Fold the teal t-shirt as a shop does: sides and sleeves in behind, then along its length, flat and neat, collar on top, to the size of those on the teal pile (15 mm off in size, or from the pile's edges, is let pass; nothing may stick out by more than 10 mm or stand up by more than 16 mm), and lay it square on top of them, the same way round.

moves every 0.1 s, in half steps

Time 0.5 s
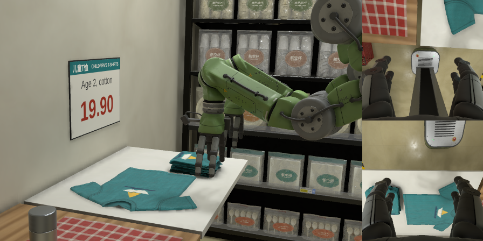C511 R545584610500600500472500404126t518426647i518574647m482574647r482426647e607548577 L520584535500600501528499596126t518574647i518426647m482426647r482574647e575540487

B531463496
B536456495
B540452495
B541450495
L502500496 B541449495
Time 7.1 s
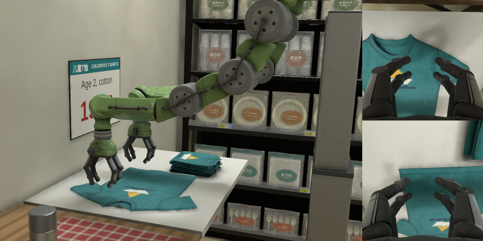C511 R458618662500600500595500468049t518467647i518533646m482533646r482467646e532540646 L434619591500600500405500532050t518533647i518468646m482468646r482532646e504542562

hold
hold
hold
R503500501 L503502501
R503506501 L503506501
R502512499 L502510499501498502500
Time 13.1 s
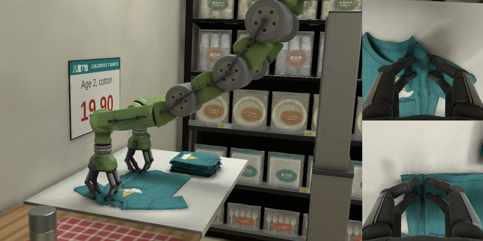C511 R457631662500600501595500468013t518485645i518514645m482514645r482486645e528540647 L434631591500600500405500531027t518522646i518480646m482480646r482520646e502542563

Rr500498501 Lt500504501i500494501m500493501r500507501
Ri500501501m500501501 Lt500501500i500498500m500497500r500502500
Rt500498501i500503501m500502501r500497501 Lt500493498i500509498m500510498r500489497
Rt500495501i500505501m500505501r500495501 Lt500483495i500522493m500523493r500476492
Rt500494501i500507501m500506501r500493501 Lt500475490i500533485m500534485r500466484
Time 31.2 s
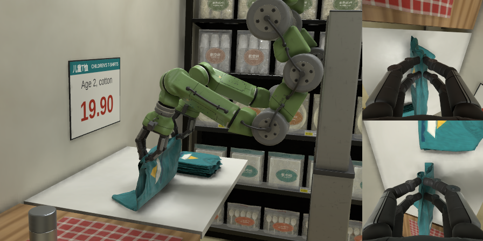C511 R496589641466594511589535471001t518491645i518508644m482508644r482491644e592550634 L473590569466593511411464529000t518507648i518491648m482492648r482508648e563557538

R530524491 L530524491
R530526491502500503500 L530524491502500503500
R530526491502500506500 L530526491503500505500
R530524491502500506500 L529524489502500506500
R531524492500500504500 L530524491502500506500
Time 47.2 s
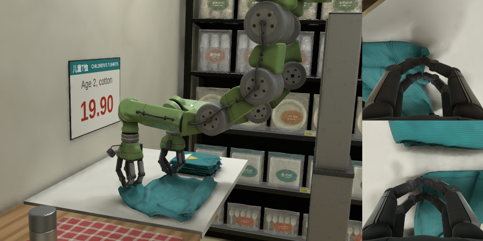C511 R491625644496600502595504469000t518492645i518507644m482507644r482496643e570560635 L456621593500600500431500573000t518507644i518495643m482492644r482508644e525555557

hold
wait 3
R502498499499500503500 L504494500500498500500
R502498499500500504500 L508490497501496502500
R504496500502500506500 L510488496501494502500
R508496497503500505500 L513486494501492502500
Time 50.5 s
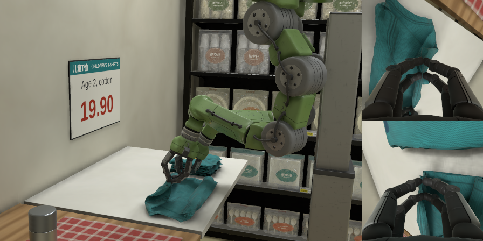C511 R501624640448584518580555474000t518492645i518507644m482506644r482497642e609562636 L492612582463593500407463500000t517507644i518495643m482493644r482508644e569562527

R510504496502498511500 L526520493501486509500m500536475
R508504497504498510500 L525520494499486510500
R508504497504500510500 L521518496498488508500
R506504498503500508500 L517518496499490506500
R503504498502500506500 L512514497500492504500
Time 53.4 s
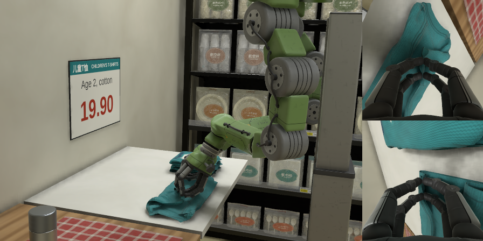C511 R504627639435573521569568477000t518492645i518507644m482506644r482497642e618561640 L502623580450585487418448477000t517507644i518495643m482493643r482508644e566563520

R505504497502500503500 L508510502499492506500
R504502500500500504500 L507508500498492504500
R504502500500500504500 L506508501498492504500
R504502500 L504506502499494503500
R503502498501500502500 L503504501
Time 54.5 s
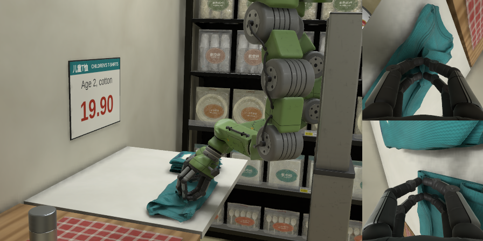C511 R506628639432570522567571478000t518492645i518507644m482506644r482497642e620561641 L503626581447583481422444472000t517507644i518495643m482493643r482508644e564564521

R506488498t500520489i500473483m500473483r500523485 L510492501t501482490i500524485m500527484r500472483
R506492498t500506497i500491496m500492496r500505498 L508494502t501496498i500506498m500509497r500490496
Rt500495502i500506502m500507502r500490504 Lt501507502i500491504m500493503r500505502
R502496499t500491502i500511503m500510502r500487504 L501496502t501510502i500487504m500489503r500509502
R502494499t500492502m500508502r500490503 L503496501t501509503i500488504r500509502
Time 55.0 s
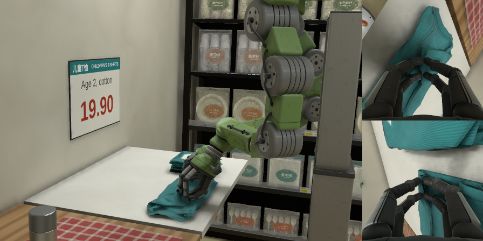C511 R507626639432570522566571478006t518488646i518510645m482510645r482491645e620559642 L505625581447583481422444472005t518512645i518490645m482489645r482511645e563562521

R503494498t500492501i500510502m500508502r500490502 L504496502t500508501i500490501m500491501r500509501
R503494498t500498500i500503500m500504500r500496500 L506496501t500503500i500496500m500496500r500504500
R502494499t500496500i500504500m500506500r500494500 Lt500504500i500495500m500496500r500505500
R502494499t500499500i500501500m500503500r500497500 L504496500i500497500r500503500
R503494498t500495500i500505500m500506500r500494500 L504496502t500504500i500495500m500496500r500505500
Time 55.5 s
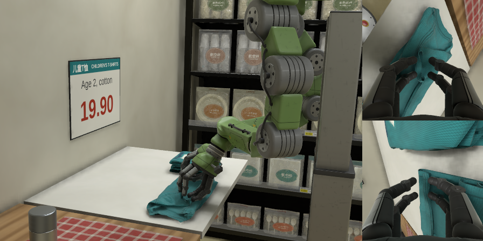C511 R507625638432570522567571478022t518481647i518519647m482519646r482482646e621558642 L506624581447583481422444472023t518519646i518481646m482481646r482519646e563562521

Rt500498500i500503500m500503500r500497500 L504496502i500497500r500502500
R503496501t500495500i500506500m500505500r500495500 L504498502t500505500i500495500m500495500r500504500
R503496501i500504500 L506498501r500503500
R502496499m500503500r500497500 L503498501
R502498499 Lm500499500
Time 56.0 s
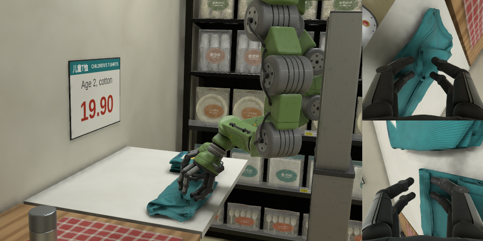C511 R508624638432570522567571478034t518475647i518525647m482525647r482475647e622558643 L507623582447583481422444472035t518525647i518475646m482475647r482525646e563562521

hold
hold
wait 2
R500496500501500497500 L500496500t500499500
R497494499498500494500t500501500i500499500 L499494498502500496500
R496492500495500489500t500505499i500494499m500494499r500506499 L498492497502500492500t500496499i500506499m500506499r500494499
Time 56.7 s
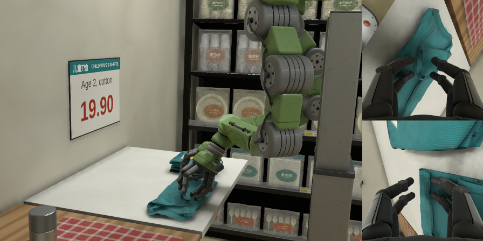C511 R508623638434572522569569478034t518475647i518525647m482525646r482475646e621558642 L507623582449584482421446471034t518525647i518475646m482475647r482525646e563562521

R494488502494500483500t500503500i500498500m500498500r500502500 L497490495502500489500t500498500i500502500m500502500r500498500
R494486502493500478500t500504499i500494499m500495499r500506499 L495488496506500487500t500496499i500506499m500506499r500494499
R491486501492500477500t500509497i500488496m500488496r500512496 L492488495506500484500t500490497i500514496m500514496r500487496
R489488502493500474500t500501500i500498500m500499500r500501500 L492488495506498484500t500499500i500502500m500502500r500498500
R488492503493500474500t500505499i500493498m500493498r500506498 L492490495506498484500t500494498i500509497m500509497r500491497
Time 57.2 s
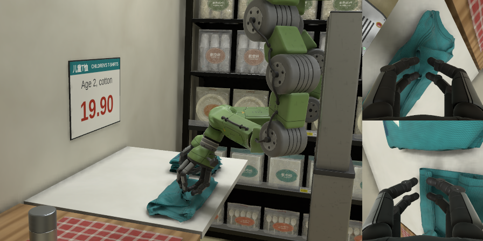C511 R506620639451585517581552474018t518482645i518516645m482517645r482483645e614559637 L505620581460591486415458468017t518518645i518485645m482485645r482516644e566561522

R488494503493500474500t500497502i500504503m500504503r500496503 L492494495506500484500t500503502i500495502m500495502r500505502
R488496503491500475500t500503499i500495499m500496499r500505499 L491496496505500482500t500497499i500504499m500505499r500496499
R488498503491500475500t500499501i500502502m500502502r500498502 L490498495505500482500t500502502i500497503m500497503r500504503
R484500505493500474500t500503499i500495498m500495499r500505499 L487500494507500481500t500499500i500502500m500502500r500498500
R483504506494502475500t500512495i500483492m500483493r500517493 L486500492507498481500t500489496i500515494m500515494r500485494
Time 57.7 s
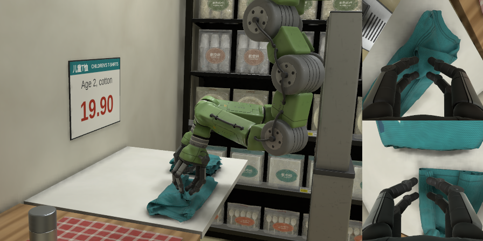C511 R503620639469595510590532471016t518483646i518515646m482517646r482484646e599560634 L503619580475596491410473467018t518518646i518484646m482485646r482516646e568561526

R483506506492502477500t500503501i500497501m500498501r500503501 L484502494507498481500t500497501i500503501m500503501r500497501
R483506506492500477500t500501502m500500502r500500502 L487506494507500481500t500498502i500501502m500501502r500499502
R484508505494500475500t500498504i500505505m500503504r500497504 L490506495507500481500t500501503i500497504m500497504r500503504
R488508503492500477500t500501501i500502501m500500501r500499501 L492506495507500481500t500497500r500500501
R494508502494500480500t500509497i500487495m500487495r500513495 L495508496506498484500t500492497i500511496m500511496r500489496
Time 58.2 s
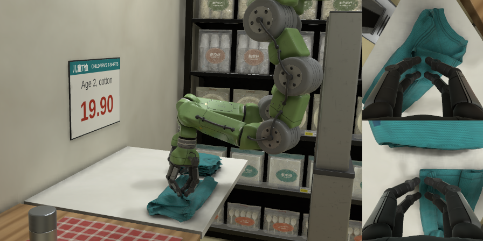C511 R499623640492600503595508469006t518489647i518511646m482511646r482490646e582560634 L500621578494600498407493465006t518511646i518490647m482490647r482511646e566562533

R498510501496500486500t500502500i500499500m500498500r500501500 L499510498504498488500t500498500i500501500m500501500r500499500
R501514502496500490500t500506498i500492497m500493497r500508497 L500514500502500492500t500495498i500508496m500508496r500493497
R503518501497500492500t500498501i500504502m500503502r500497502 L502518499503500493500t500502501i500496501m500497501r500503501
R502518499497500492500r500497501 L502520499503500493500t500501501i500497501r500502501
R502518499498500494500 L502520499
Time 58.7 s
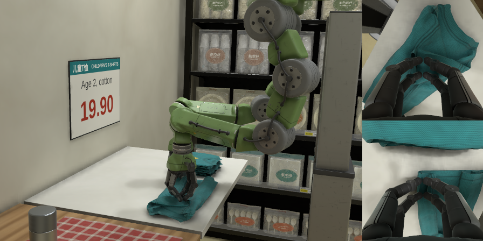C511 R499627641501600500595499469002t518491646i518508646m482509646r482491646e576559635 L500626578502600501407502464002t518509646i518492646m482492646r482509646e563562535

R500514500498500494500 L500518500502500496500
R502512499 L502514499502500496500
R502508499499500498500 L502510499
hold
hold
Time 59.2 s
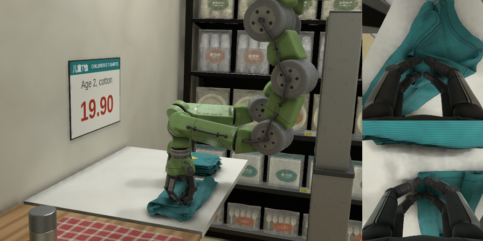C511 R499629640504600499595496469003t518490646i518509646m482509647r482490646e573559635 L500629578503600502407504464003t518510647i518491646m482491646r482509646e563563536

hold
hold
R500502500 L502502499
Rt500498500i500502500m500503500r500498500 Lt500502500i500497500m500497500r500503500
R504502500 L503502501
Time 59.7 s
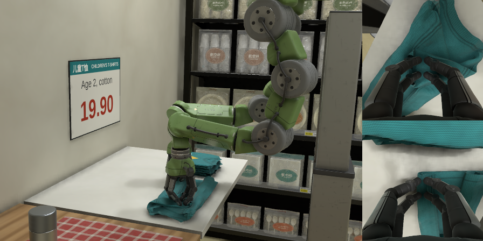C511 R499630641504600499595496469004t518490646i518510646m482510646r482490646e573560635 L500629578503600502407504464004t518510646i518490646m482490646r482510646e563563536

R506500498t500497500i500504500m500505500r500497500 L506500501t500503500
R506500498i500505500m500505500 L508500502t500505500i500495501m500497500r500503500
R506498498t500497500i500506500m500505500r500497500 L508498502t500505500i500495501m500497500r500503500
R506498498t500497500i500506501m500502500r500497500 Lt500507500i500492501m500496500r500504500
R506500498t500497500i500507501m500502500r500496500 L506500501i500493501m500496501
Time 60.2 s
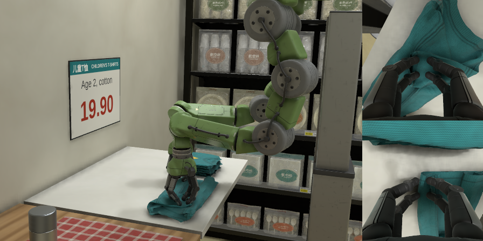C511 R500630640504600499595496469013t518486646i518515646m482516646r482486646e574560635 L501629579503600501407504464014t518515646i518486646m482486646r482514646e563563536

R506500498t500497500i500504500 L506500501t500506500i500492500m500495500r500504500
R506498498t500497500i500504500m500503500r500496500 L507500500t500506500i500492500m500495500r500505500
R506498498t500497500 L508500502t500506500i500493500m500494500
R505500497t500497500i500504500m500504500r500496500 L508500502t500507500i500492500m500494500r500506500
R505500497t500497500i500502500 L506498501r500504501
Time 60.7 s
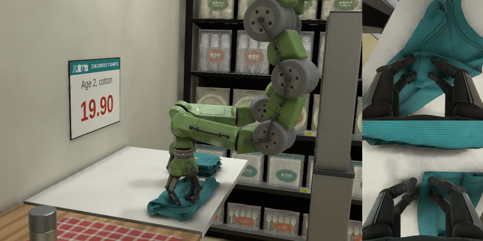C511 R501630640504600499595496469023t518481646i518520646m482519646r482481646e575560635 L502629579503600501407504464034t518525646i518475646m482479646r482520646e564563535

R506498498t500497500i500503500m500504500r500497500 L506498501t500506500m500496500r500505500
R506498498t500497500i500503500r500497500 L506500501t500504501r500504501
R506500498t500497500i500504500m500504500r500497500 L507500500t500504500i500498500m500501500r500499500
R506500498t500497500r500497500 L507498500t500501500i500499500m500501500r500499500
R506498498t500497500m500503500r500497500 L506498501m500497500r500503500
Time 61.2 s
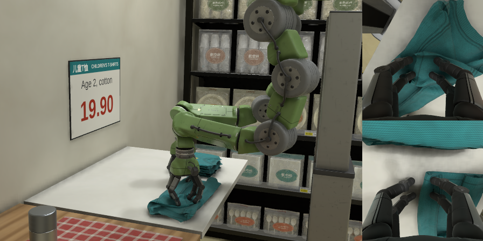C511 R502630640504600499595496469031t518477646i518524646m482523646r482477646e576560635 L504629580503600501407504464041t518530646i518472646m482477646r482522646e564563534

R506498498t500497500i500503500m500503500r500496500 L507500503t500499500m500494500r500506500
R506498498t500497500m500503500 L507500503t500501500i500497500m500492500r500508500
R505500497t500497500i500504500m500504500r500496500 L507500500i500496500
R505500497t500497500 L507500500t500502500m500496500r500505500
R506498498t500497500i500504500m500504500r500497500 L507498503t500503500i500495500m500496500r500505500
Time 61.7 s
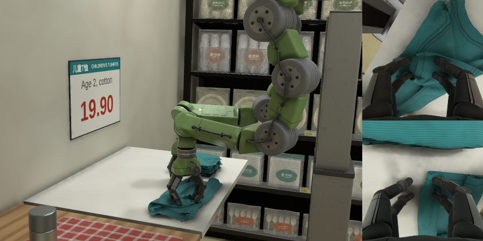C511 R503630639504600499595496469040t518472646i518528646m482528646r482472646e577560634 L505629580503600501407504464045t518531646i518470646m482469646r482530646e565563534

R506498498 L506498501r500505500
hold
Rt500499500r500499500 Li500499500r500502500
L503500501
Lr500500501
hold
Lr500499500
hold
R498500501
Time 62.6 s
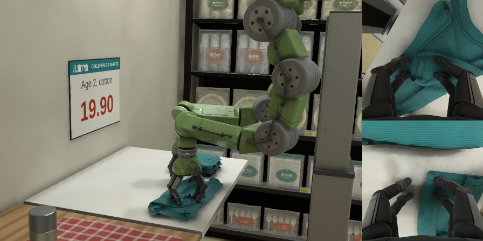C511 R504630639504600499595496469044t518470646i518530646m482530646r482470646e578560634 L505629581503600502407504464050t518533646i518467646m482467646r482533647e565563534

R494500502
R492498503
R490498504
R489498505
R488500503
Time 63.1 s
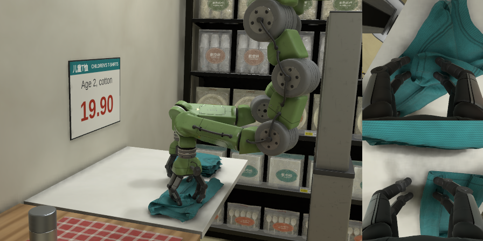C511 R501630640504600499595496469044t518470646i518530646m482530646r482470646e575560635 L505629581503600502407504464050t518533646i518467646m482467646r482532646e565563534

R486500504
R487498506
R489498505
R488498503
R488500503
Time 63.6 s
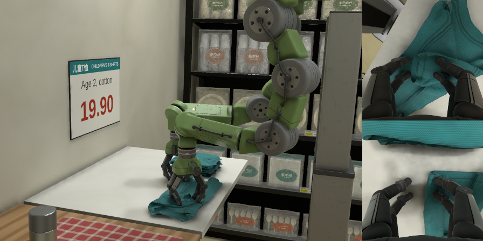C511 R498630641504600499595496469044t518470646i518530646m482530646r482470646e571559635 L505629581503600502407504464050t518533646i518467646m482467646r482532646e565563534

R489500505
R489498505
R490498504
R490500504
R492500503
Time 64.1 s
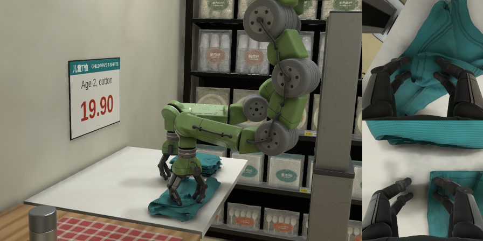C511 R494630642504600499595496469044t518470646i518530646m482530646r482470646e568559636 L505629581503600502407504464050t518533646i518467646m482467646r482532646e565563534

R496498500
hold
hold
hold
R503496501 L502496499
R501492502 L502490499
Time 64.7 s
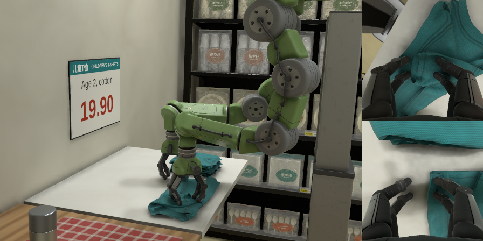C511 R494629642504600499595496469044t518470646i518530646m482530646r482470646e567559636 L505628580503600502407504464050t518533646i518467646m482467646r482532646e565563534

R500484500 L502484499
R502480499 L502480499
R503476498 L500476500
R502474499 L500474500
R502474499 L503476501
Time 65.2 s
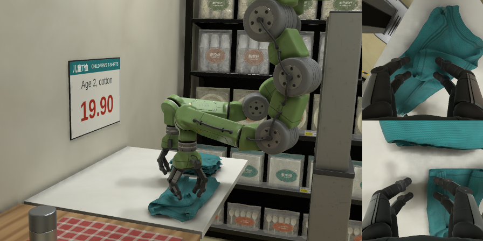C511 R493624642504600499595496469044t518470646i518530646m482530646r482470646e568558636 L505623580503600502407504464050t518533646i518467646m482467646r482532646e565562534

R502480499t500497500i500502500m500502500r500497500 L503480501500502500500t500502500i500498500m500498500r500503500
R503486501 L502488499500508500500
R504492500t500497500i500503500m500503500r500497500 L499492498500514500500t500503500i500497500m500497500r500504500
R507494496t500496500i500505500m500505500r500495500 L499494498500518500500t500504500i500496500m500496500r500504500
R509494492501500502500t500497500i500504500m500504500r500497500 L500496496498522501500
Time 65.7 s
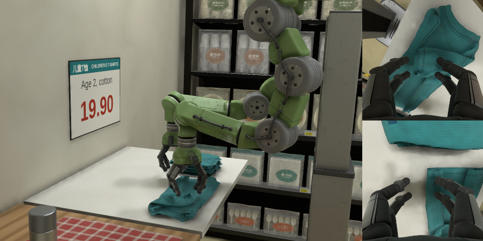C511 R494621642504600499595496469050t518467646i518533646m482533646r482467646e568557636 L505620580503600502404504472056t518536646i518464646m482464646r482536646e565561534

R512494490t500493500i500507500m500507500r500493500 L498498494499524503500t500505500i500495500m500495500r500505500
R519494488t500498500i500503500m500503500r500497500 L497496495501524502500t500503500i500497500m500497500r500503500
R522494486t500493500i500507500m500507500r500493500 L494496494501524502500t500505500i500494500m500494500r500506500
R525496484501500502500t500498500i500503500m500503500r500497500 L495496492499524503500t500502500i500497500m500497500r500503500
R528498480t500493500i500508500m500508500r500492500 L494498490499524503500t500506500i500494500m500493500r500506500
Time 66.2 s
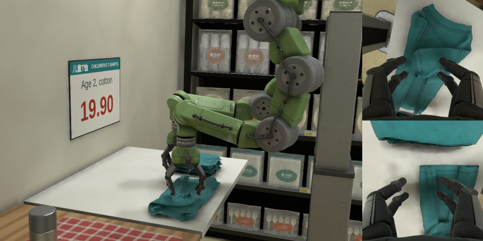C511 R499620638502600500595498469065t518459646i518541646m482541646r482460646e574558635 L503620578502600501400502497068t518542646i518458646m482458646r482542646e565560534

R531498478t500498500i500502500m500502500r500498500 L492498488499524503500t500502500i500498500m500498500r500502500
R533496477t500493500i500507500m500507500r500493500 L491498489500524500500t500507500i500493500m500493500r500507500
R534496476499500503500t500498500i500502500m500502500r500498500 L490498488500524500500t500502500i500498500m500498500r500502500
R536498475t500493500i500507500m500507500r500493500 L490498488499522503500t500507500i500493500m500493500r500507500
R539500473t500498500i500502500m500502500r500498500 L490498485499522503500t500502500i500498500m500498500r500502500
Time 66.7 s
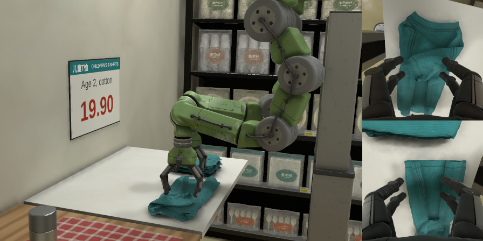C511 R508619632501600500595499469079t518452647i518547646m482547646r482453647e583558634 L500619575501600500402501518082t518549646i518452646m482451646r482548647e565560535

R536498475t500493500i500507500m500507500r500493500 L491498486499520503500t500506500i500493500m500493500r500507500
R531498478500500500500t500499500i500502500m500502500r500498500 L491498489501518502500t500501500i500498500m500499500r500501500
R523500483t500494500i500507500m500507500r500493500 L493498493501514502500t500505500i500495500m500495500r500505500
R517500489t500492500i500508500m500508500r500492500 L496498493498508501500
R510500494500500500500m500508500r500492500 L498500497498504501500
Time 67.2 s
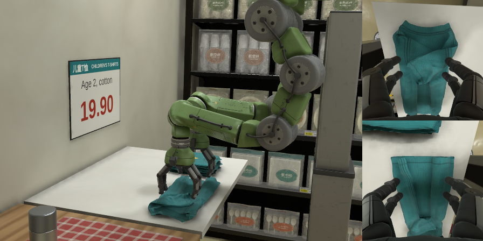C511 R514619627501600500595499469096t518444647i518556646m482556647r482444647e590559634 L498619573500600500405500530093t518555646i518446646m482446646r482554647e565560535

hold
hold
hold
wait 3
L504498500
hold
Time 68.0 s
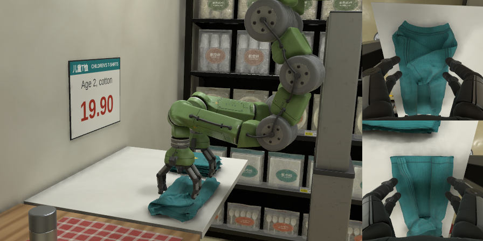C511 R514619627501600500595499469101t518441647i518558646m482559647r482441647e590559634 L498619573500600500405500531094t518555646i518446646m482446646r482554647e565560535

hold
hold
R502502499 L501504502
R502508499 L501508502
R502514499 L502514503
R500518500 L503518505
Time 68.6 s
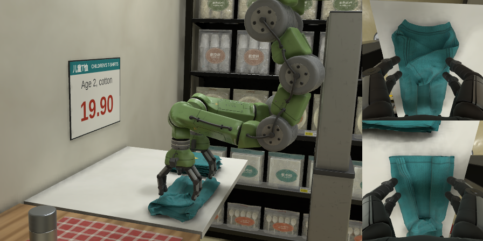C511 R514621627501600500595499469101t518441647i518558646m482559647r482441647e590559634 L498621573500600500405500531094t518555646i518446646m482446646r482554647e565560535

R500520500 L504520507
R502520499 L504520507
R502520499 L504520507
R502520499 L504520507
R502520499 L503518505
